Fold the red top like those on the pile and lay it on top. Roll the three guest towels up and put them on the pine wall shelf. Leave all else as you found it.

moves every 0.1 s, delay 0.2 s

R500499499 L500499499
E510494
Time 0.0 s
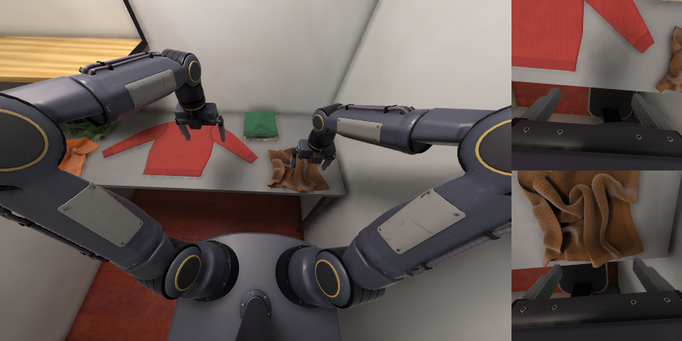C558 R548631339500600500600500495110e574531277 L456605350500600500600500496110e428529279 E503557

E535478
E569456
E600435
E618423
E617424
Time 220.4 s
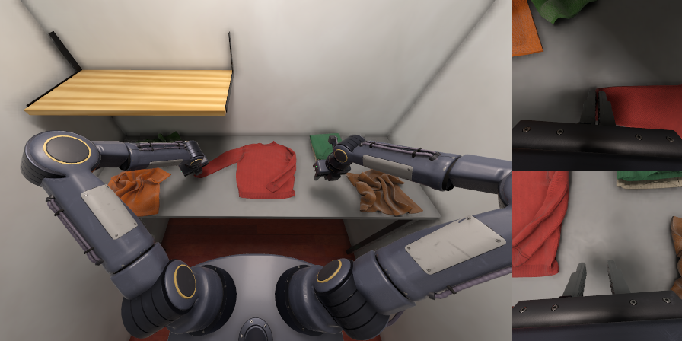C552 R566640351498597526600499509032e600546275 L426658373473590534578500562004e405558303 E500552

hold
L502496499501502500500
L504492498501505501500
L505489498501507501500
R500500499 L506488498501507502500
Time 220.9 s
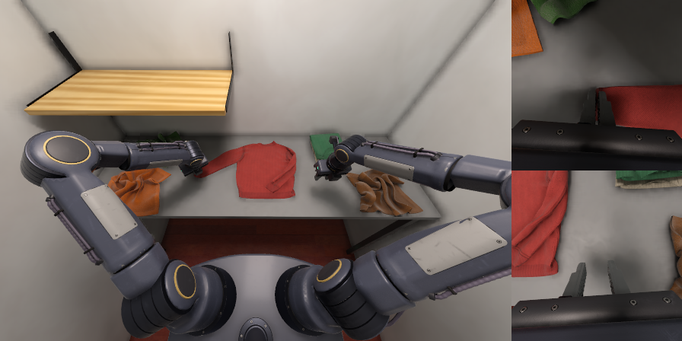C552 R566640351498597526600500509032e600546275 L426657373473590535579500561004e405557301 E500552

L507488498501507502500
L509487498501508503500
L511486498501509503500
L513485497501510504500
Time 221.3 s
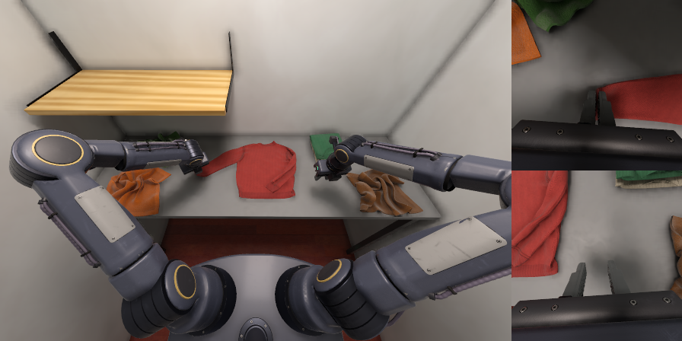C552 R566640351498597526600500509032e600546275 L429653372474589539585502553004e406554299 E500552

L515485497501510504500
L517485497501510505500
L519485496501510506500
L521486495500511507500e507497501
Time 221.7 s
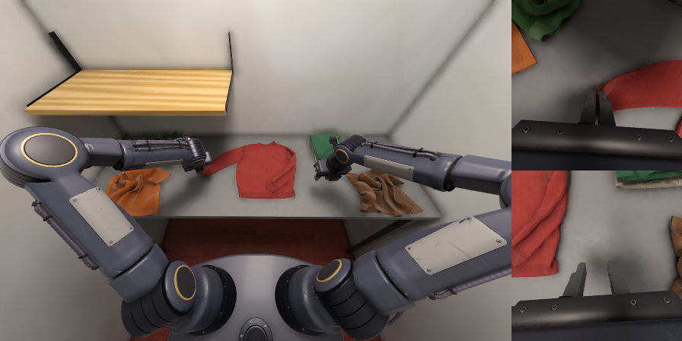C552 R566640351498597526600500509032e600546275 L436646372475586544592507539004e408550297 E500552

L524486496500511507500
L525487495499511507500
L528488495499511508500
L529489494499511509500
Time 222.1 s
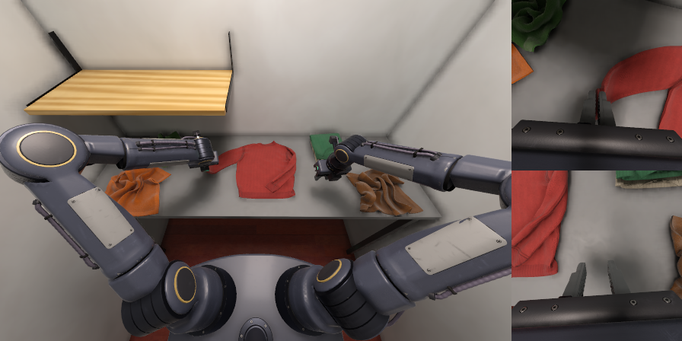C552 R566640351498597526600499509032e600546275 L445641370474584548596516524004e412549297 E500552

L531491495498511509500
L531493494497510509500
L533494494496510510500
L534496494496511510500
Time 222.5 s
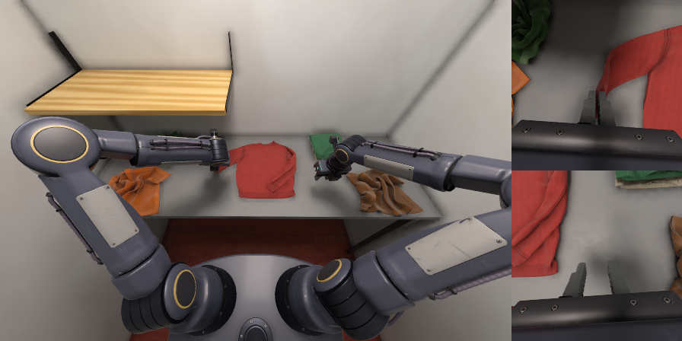C552 R566640351498597526600499509032e600546275 L457637368471582550595529509004e419548302 E500552

L534498494495511510500e523508519
L534501494494511510500e524510520
L533503494494511510500e527511520
L533505494494510510500e529511518
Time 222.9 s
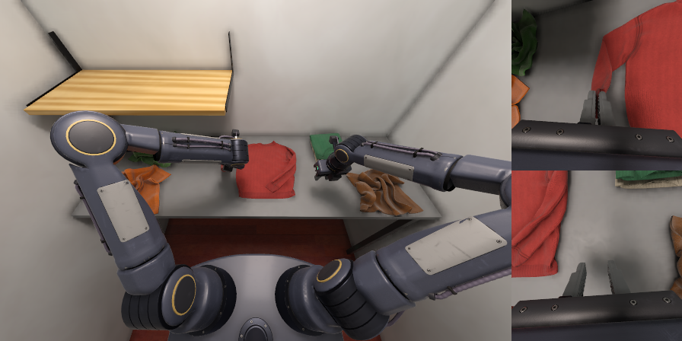C552 R566640351498597526600500509032e600546275 L469636366467581549591541495004e429551309 E500552

L532506494494510510500
L530508494493511509500
L527509495493511508500
L525511495493510508500
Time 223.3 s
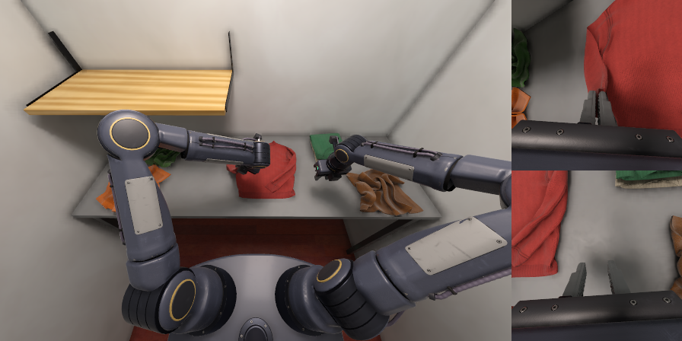C552 R566640351498597526600500509032e600546275 L483638364462580547583552478004e441555315 E500552

L524512495493510508500
L522512495493510508500
L519512496494509507500
L517513497494509506500e518515509
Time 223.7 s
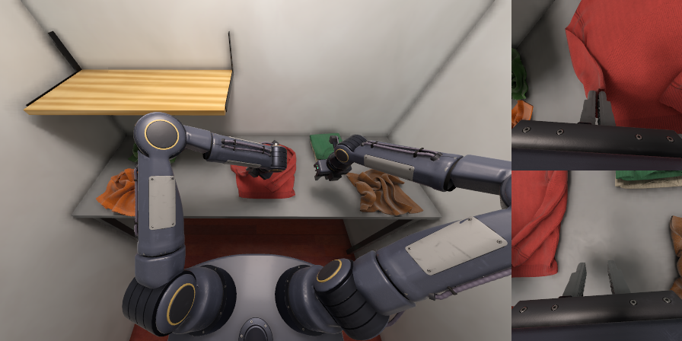C552 R566640351498597526600500509032e600546275 L494643363460580544572558461004e451560320 E500552

L515513497496509505500e515514508
L513513497498509505500
L511512497500508505500
R499499499 L509512497501508504500
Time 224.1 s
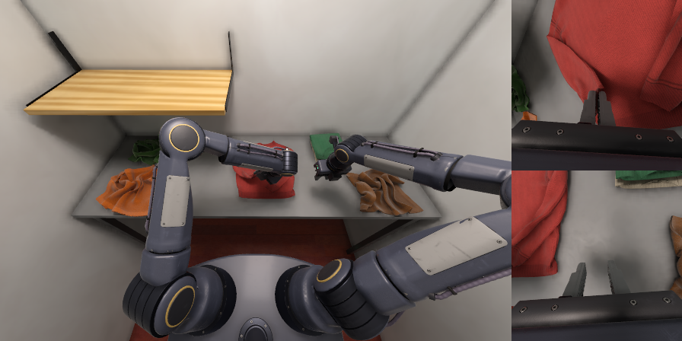C552 R566640351498597526600500509032e600546275 L501649361458579544559561447004e458565323 E500552

L508511498502507504500
L506510498502507503500
L505509498501506503500
L504508498501505503500
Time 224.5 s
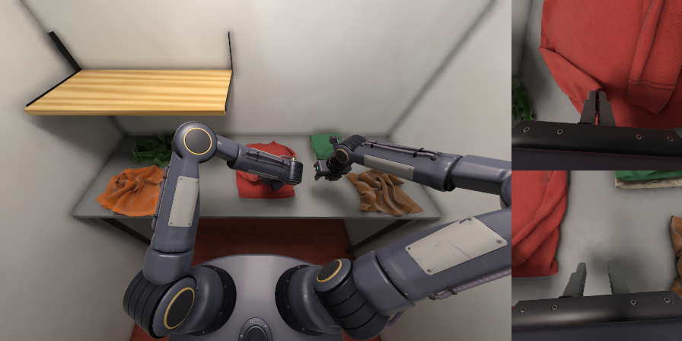C552 R566640351498597526600500509032e600546275 L505654361458576549551565443004e463568323 E500552

L502505499
hold
hold
hold
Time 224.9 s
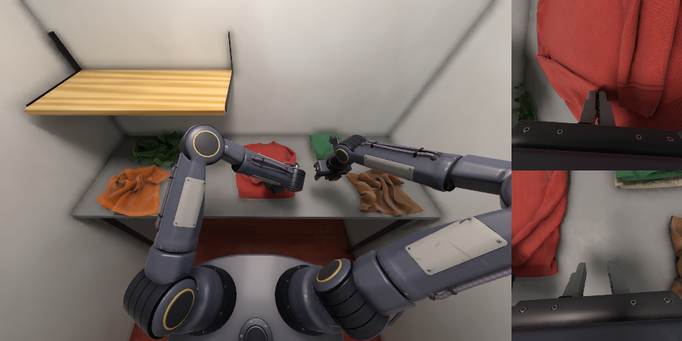C552 R566640351498597526600500509032e600546275 L506657361459574552546567441004e466569324 E500552

hold
hold
L498499499
hold
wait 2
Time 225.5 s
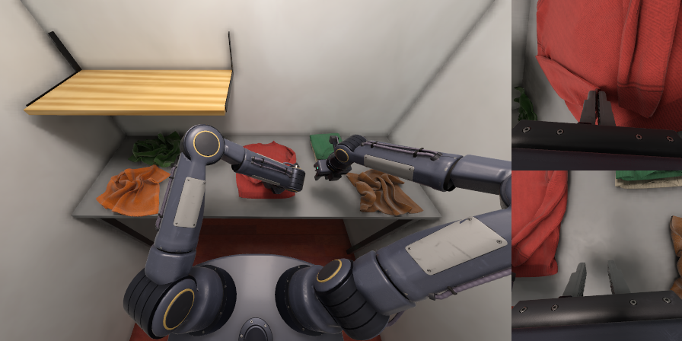C552 R566640351498597526600500509032e600546275 L506657361459574552546567441004e465569324 E500552

hold
L499499499500500500523
hold
hold
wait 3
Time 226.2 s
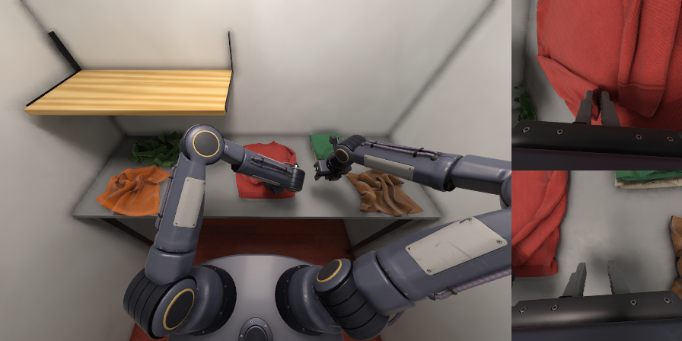C552 R566640351498597526600500509032e600546275 L506656361459575552546567441026e465569324 E500552

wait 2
L500498498
L502496495
L505491493
L509484492
L509479491
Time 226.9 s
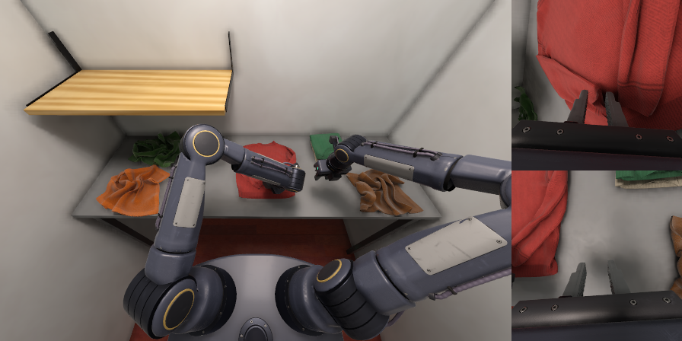C552 R566640351498597526600500509032e600546275 L507655359459574552546567441027e466568323 E500552

L507478491e500492495
L503483491
L501487492
L498491492500498498500
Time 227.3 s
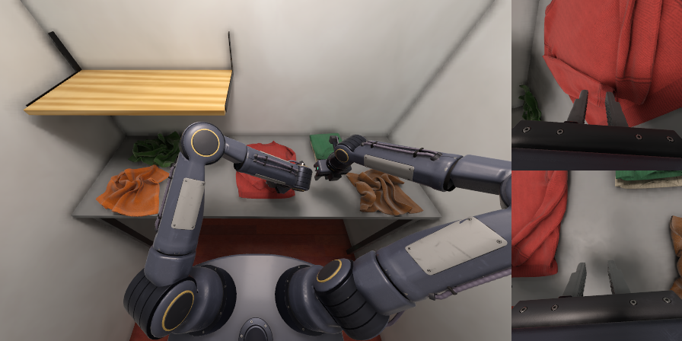C552 R566640351498597526600500509032e600546275 L510648356459575552546567441027e466565321 E500552

L494496491499494493500
L487499490498491490500
L480499489497490488500
L474500489497490488503
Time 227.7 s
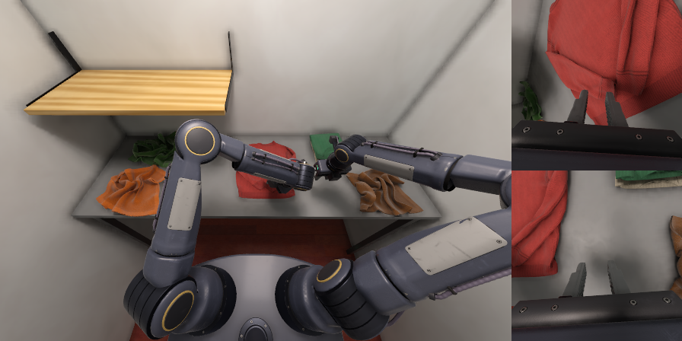C552 R566640351498597526600500509032e600546275 L508645353461578549555562444027e462562320 E500552

L470500490497490488500
R493500505501500500500 L469500491497490489500e459492495
R481503517502500500500 L469500492497490488500e458493493
R471505527504500500500 L472500493497490488500e460493491
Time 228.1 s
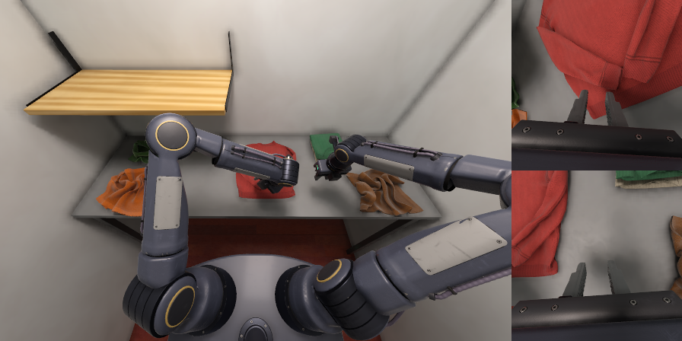C552 R566640351498597526600500509032e600546275 L498645349468585541570551449028e447557318 E500552

R468505530505500501500 L477500495497490488500
R468504528505500501503 L483500496498491489500
R469504526504500500500 L488501498501491489500
R469504526504500500500e489514532 L490503499504491489500
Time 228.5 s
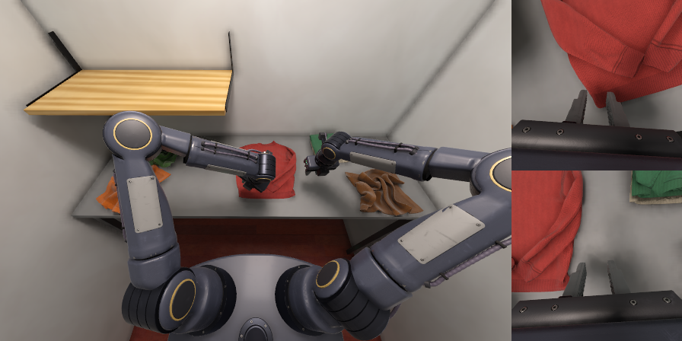C552 R554642363497595531600500509032e598552289 L487646347479592533585534460030e432555314 E500552

R469504526505500500500e488515531 L491504500505492488500
R469504525505500500500 L492505499505492488500
R469504524505500500500 L493507499504492488500
R469503522505500501500 L494509500504492489500
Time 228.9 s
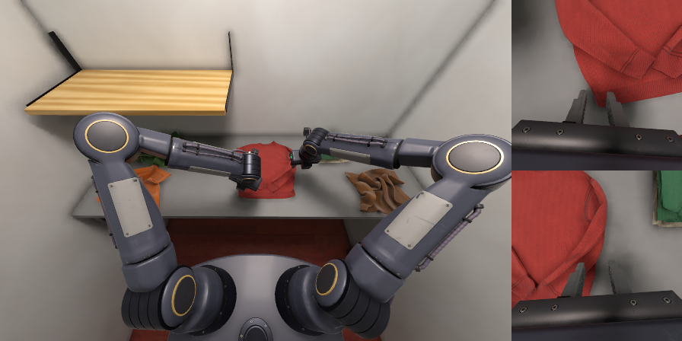C552 R541645374497593537600499509035e593557302 L484647347490592537594522472030e425553309 E500552

R470503520505500501500 L496509501504492489500
R470503519505500501500 L497510500505491489500
R470504519504500500503 L498511500505491489500
R470503518504500500500e480512520 L499509500504494491500
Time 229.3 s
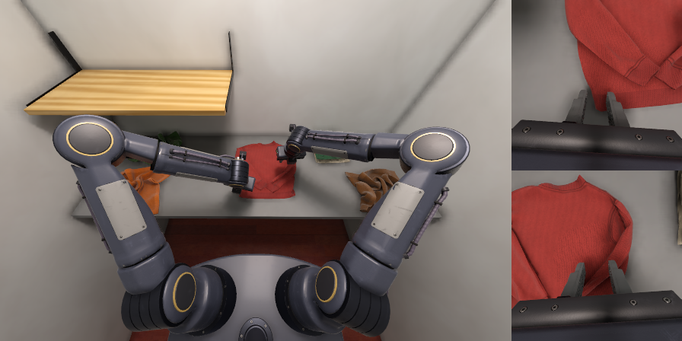C552 R529646383496590543600500509035e585561311 L482651347499591542599508485030e420553308 E500552

R469503516505500500500e479512519
R470503514505500501500
R470503513 L501499499500500500500
R470503513502499500500
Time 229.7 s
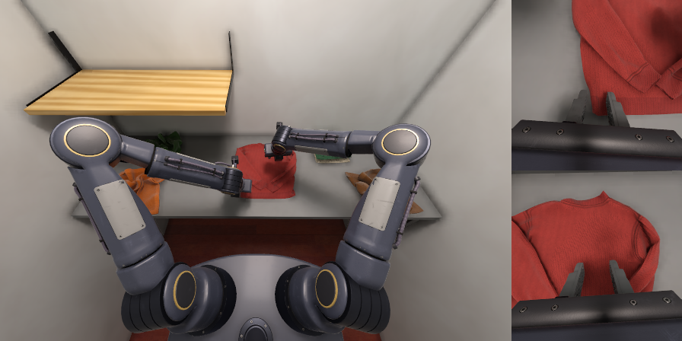C552 R518648389496588547600499509038e576566318 L482654347504589545600500491030e419554308 E500552

R470503513
R470503512502500500500
R470503511
R470503510502499500500e477514511
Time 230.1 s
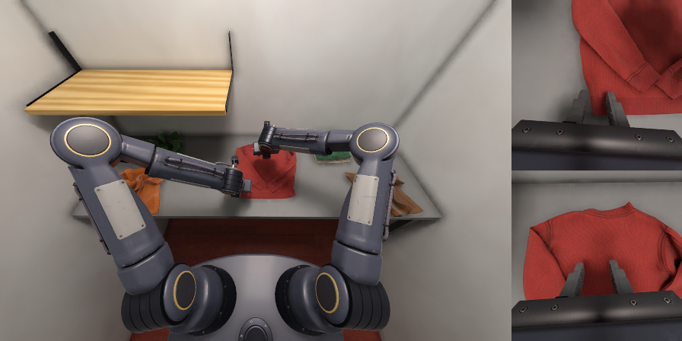C552 R506650395496587549600499509038e566570324 L482654347504589545600500491030e419554308 E500552

R471503510
R471502509502500501500
R471502509502500501500
R470502508
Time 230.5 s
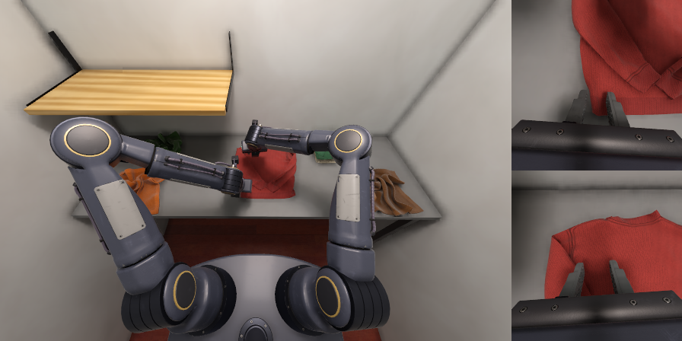C552 R493651400495586551600499510038e556575328 L482654347504589545600500491030e419554308 E500552

R471502507502499500500
R470502506
R471502505502500500500
R477502503e480514503
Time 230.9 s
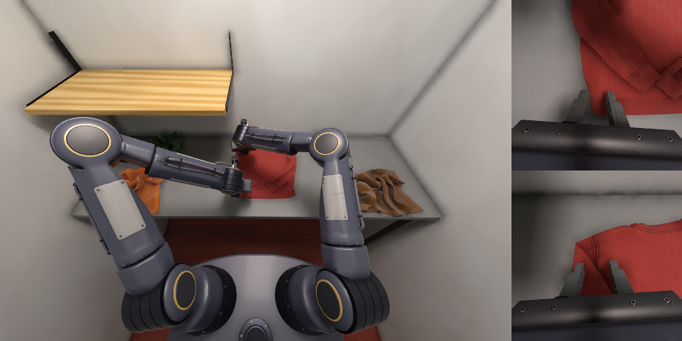C552 R480652403495585553599500510038e545579330 L482654347504589545600500491030e419554308 E500552

Re492507501
R499499500
hold
hold
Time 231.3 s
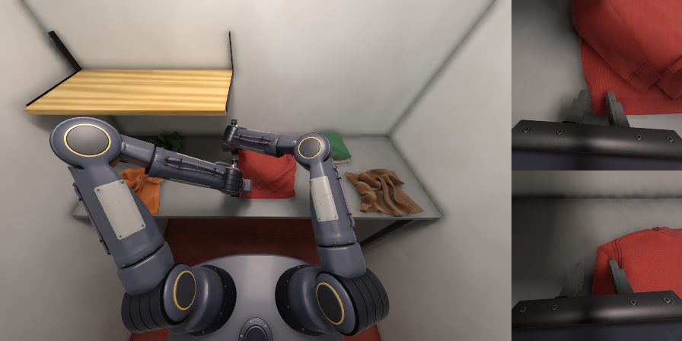C552 R474653404495584554599499510038e539582331 L482654347504589545600500491030e419554308 E500552

hold
hold
L501499499
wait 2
R502506500 L500507498
R503513501 L500513498500500500497e499512510
R503516501 L500515498e499513511
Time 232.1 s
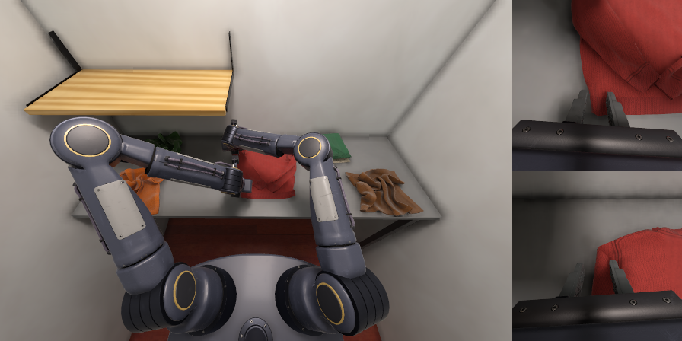C552 R474654405495584554599500510038e539582331 L482655347504589545600500491030e419554308 E500552

R502512501 L499512498
R502509500 L499509498
R501508499 L500507499
R501506499 L501504499
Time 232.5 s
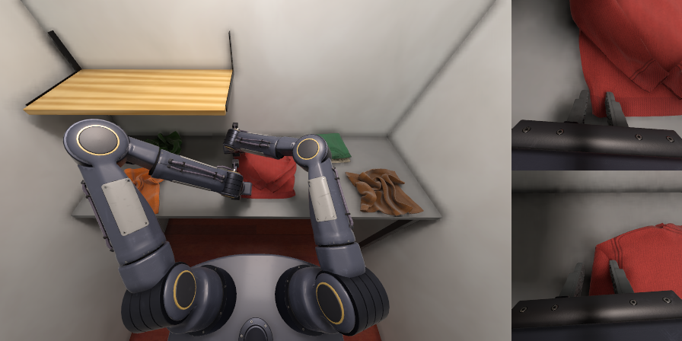C552 R474659405495584554599500510038e539585332 L482660347504589545600500491027e419558312 E500552

R500504499500500500493 L501502499500500500497
R502504499 L501502499
R504503499500500500487 L501502499500500500497
R505503499 L502502499
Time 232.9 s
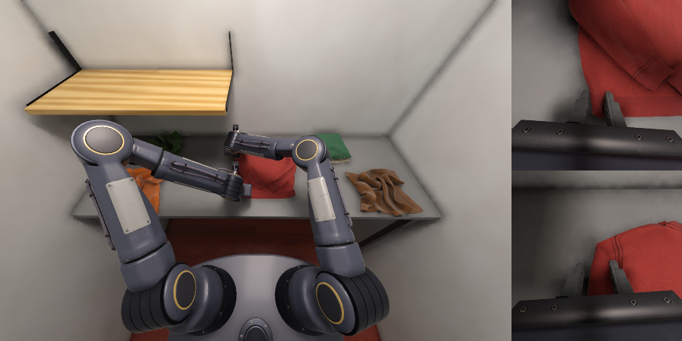C552 R475661406495584554599499510038e539585332 L482661347505589545600500490023e420559313 E500552

R505503499499500500482 L502501499500500501496
R503503498499499501500
R503503498499500501493 L501502500499500500497
R504503498
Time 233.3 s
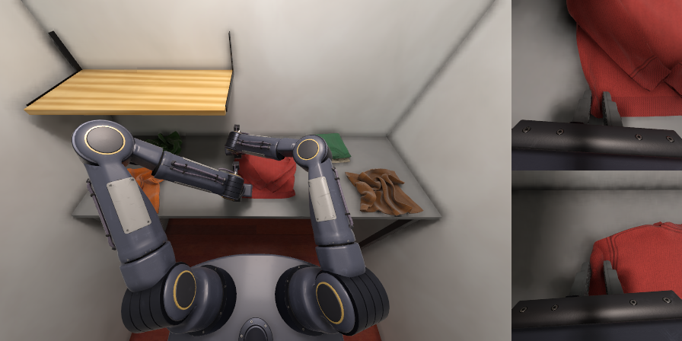C552 R476660406495584554599499510019e540585332 L483661347504589546600500490016e420559313 E500552

R503503498499500500494 L501501499500499500493
R504503498499500500494 L502501499500499501493
R503503498 L502502499
L502502499
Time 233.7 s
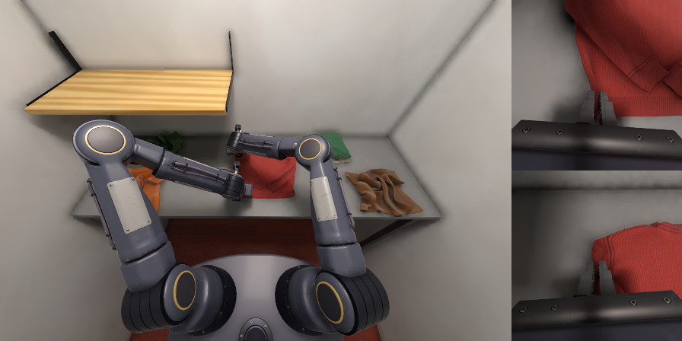C552 R477660406495584554599499510005e541584332 L483661347504589545600500491004e421559314 E500552

hold
hold
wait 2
R502499499500500502500 L502499499500501502500
R503495499500500504500 L502496499500501504500
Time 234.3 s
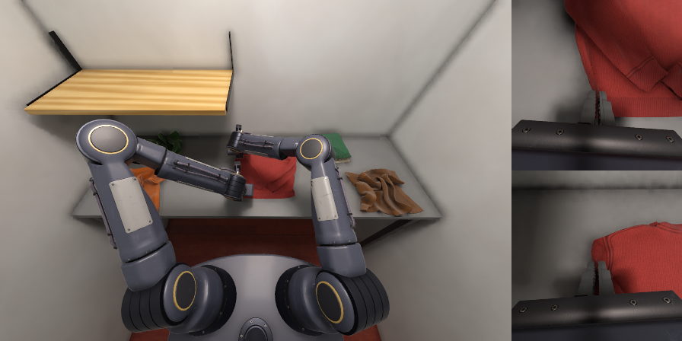C552 R478660406494584554599500510005e542584332 L484661347504589545600500491004e421559314 E500552

R504491499500500506500 L503494499500500505500
R503488498500500506500 L503493499500499506500
R504488498500500507500 L504493499500500507500
R505489499500500507500e518499500 L504493499500500507500
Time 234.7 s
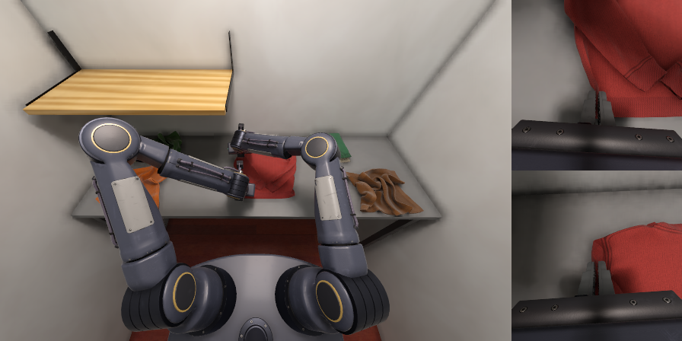C552 R479658405489583554599507510005e546582331 L484659347498589545599507491004e425558314 E500552

R508489500500500508500 L504493499500500508500
R508489499500500508500 L505493499500500508500
R510489499500500508500 L506494499500500508500
R512490499500500509500 L507494499500500509500
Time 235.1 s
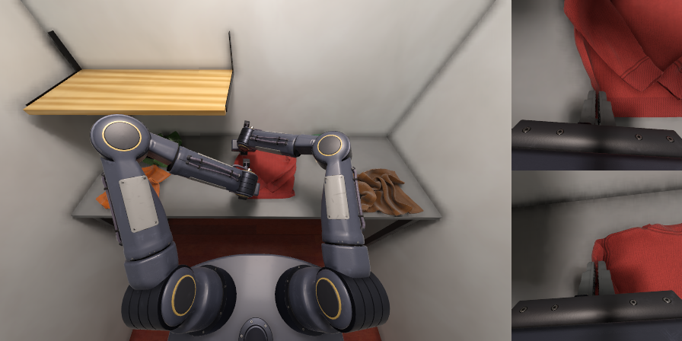C552 R482653405479581554598519510005e554581331 L486656347487588545598519491004e431557315 E500552

R514491499500500509500 L508495499500500509500
R515492499500500509500 L508495499500500509500
R515494499500500510500 L508496500500500510500
R516495499500500510500 L508497499500500510500
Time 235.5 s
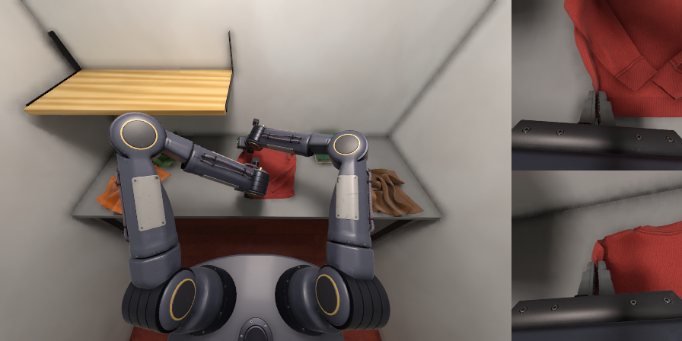C552 R487650405470578554595529510005e564579329 L489655347477586545595530491004e439557317 E500552

R517497499500500510500 L509498499501500510500
R517499499500500510500 L508499499501500509500
R516501499500500509500 L507500499500500509500
R516502500500500509500e526515495 L506500499500500509500
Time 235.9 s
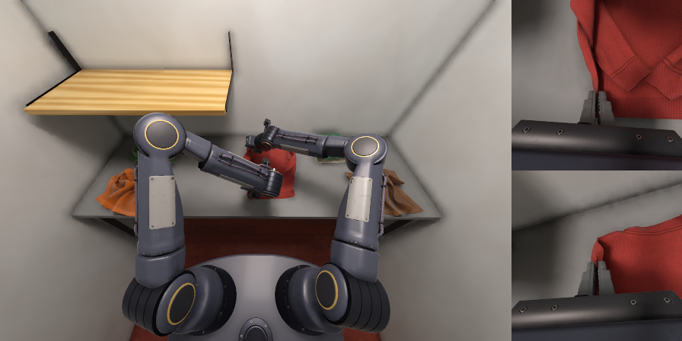C552 R494649405458573554589544510004e575581326 L493654347464582545589544491004e450559319 E500552

R514503499500499509500 L506502499500500510500
R514505499500500509500 L505502499500500509500
R511506499500500509500 L504503499500500509500
R509507499500500509500 L503503499501500508500
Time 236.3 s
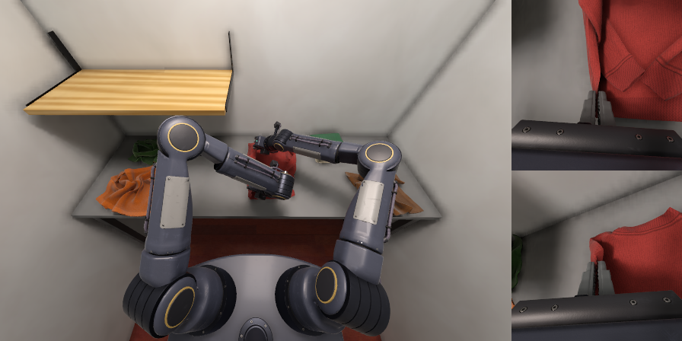C552 R499650405450568554584554510004e585586324 L495655347455577545584554491004e459562320 E500552

R507507499501500508500 L503504499501500508500e516511504
R506507498501500507500 L501503499500500507500
R504506499500500507500 L500504499500500507500
R503507499500500507500 L500503499500500506500
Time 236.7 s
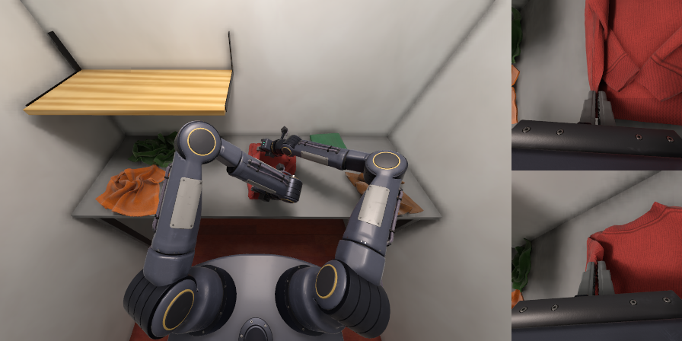C552 R503654405442560554576564511004e591593323 L496656347446571545576564491004e466566322 E500552

R502506499500500506500 L500504499500500506500
R501505499500500505500 L500503499500500505500
L499502499
R499501499 L499500499500500501500
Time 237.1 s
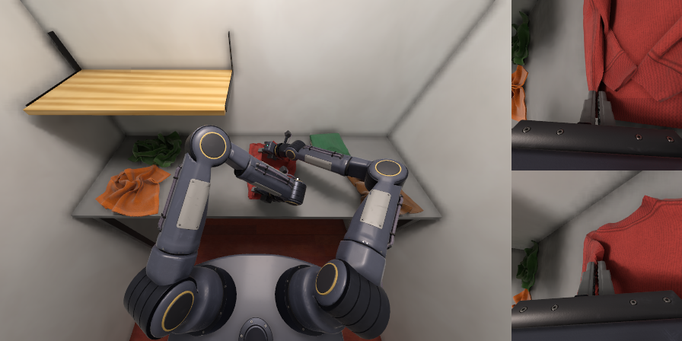C552 R504656405437556554571570511004e595601322 L496658347440567545571570491004e471569322 E500552

hold
hold
hold
hold
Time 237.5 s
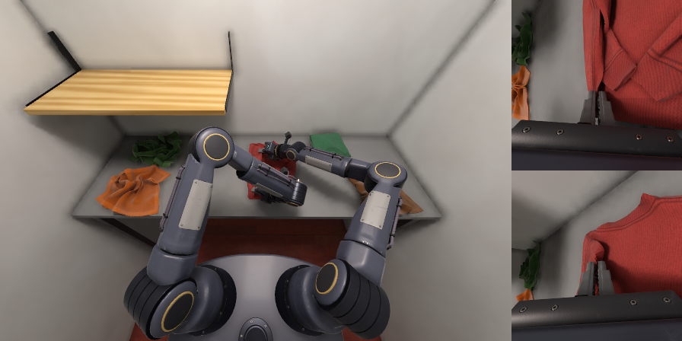C552 R504656405437556554571570510004e595602321 L496658347440566545570570491004e471569322 E500552

R499500499
R498500499 L498499499
hold
hold
R499499499
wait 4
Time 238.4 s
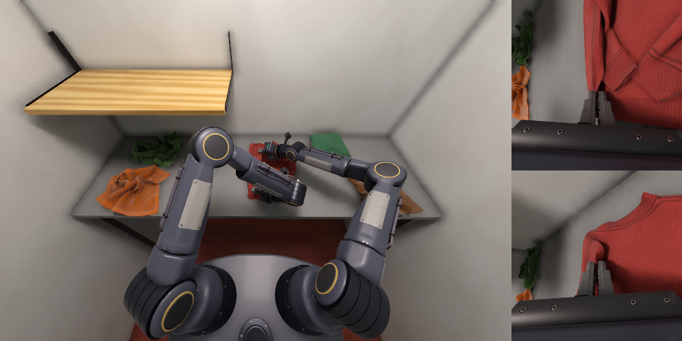C552 R504657405437556554571570510004e595601322 L496658347440566545570570491004e471569322 E500552

R503499499 L502499500
R507499499 L504500500
R509499498 L506500499
R507499498500500500524 L505500498500500500525
R504499499 L503499499
hold
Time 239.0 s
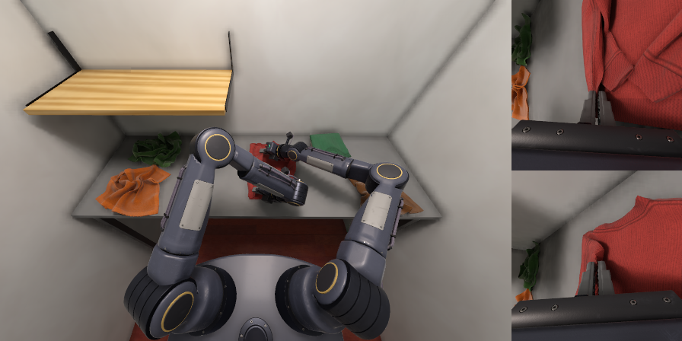C552 R506657405437556554571570510004e597602320 L498658347440566545570570491004e473570322 E500552

hold
R499499499
hold
hold
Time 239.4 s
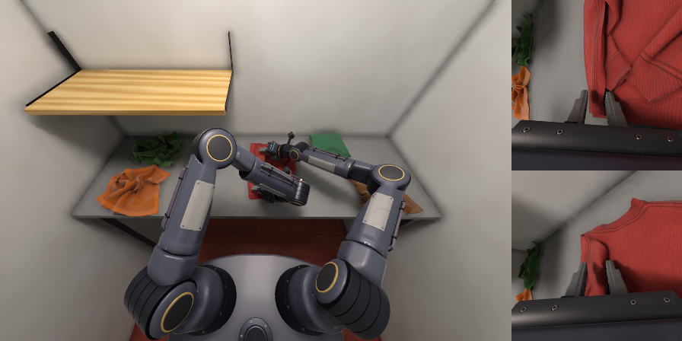C552 R507657405437556554571570510028e598603320 L498657347440566545570571491027e473569322 E500552

hold
L500502499
R502499499 L502502499
R504499499 L505501499
R506498499 L506500499
R505496499 L506499498
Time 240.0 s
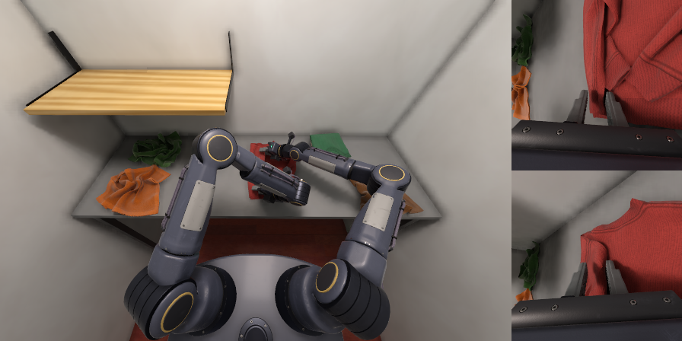C552 R508657405437556554570570510028e599603320 L500657347439566545570571491028e474570321 E500552

R506493499 L506496498
R505490499 L506492499
R505486499 L505486499
R504484499e505499496 L504484499
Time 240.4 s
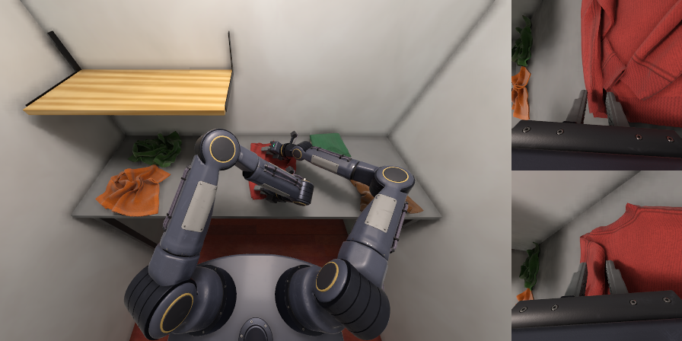C552 R511654405437556554571570510028e600603318 L502656347440566545570571491029e475569321 E500552

R503488499e504501497 L502488499
hold
R499499499
hold
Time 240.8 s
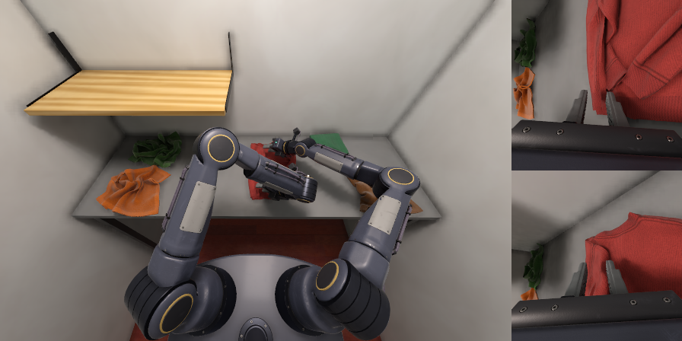C552 R512651405437556554571570510028e602603317 L503652347440566545570570491029e475567319 E500552

hold
R512497492499499496500 L494495501501500496500e486496502
R526496486498499493500 L488492504501501492503
R534494482498499491500 L484489506501501489500
R532495482498499491500 L486490506501500489505
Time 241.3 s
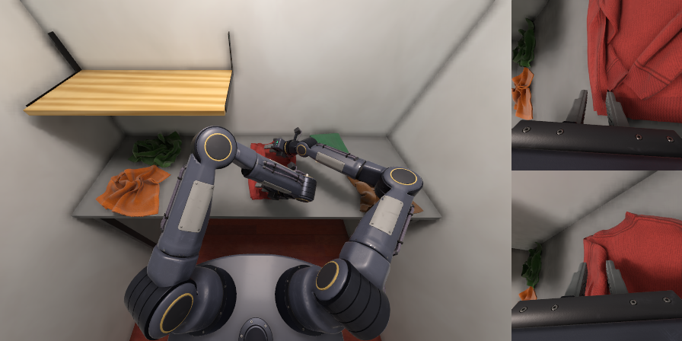C552 R519649401440560553575566510028e605600314 L500650348445570546575565491029e470565320 E500552

R531495482498499491500 L488491507501500490500
R530496482497499491500 L490492507501500490500
R528496482497499491500e511486483 L492492508501501490500
R527496481497499491500e510486483 L493492509501501489503
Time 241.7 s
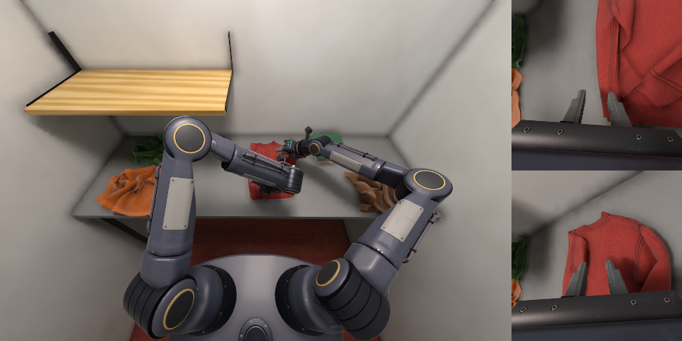C552 R532648394448569550582556508028e610592306 L496646351456577547584554492034e458559319 E500552

R525496482497498491500e508485484 L495494510501501490500
R523497481497498491500e506484485 L496495510501500490500
R521498481498499491500e505486486 L498497510501500490500
R519498481498499491500 L499498511501500490500
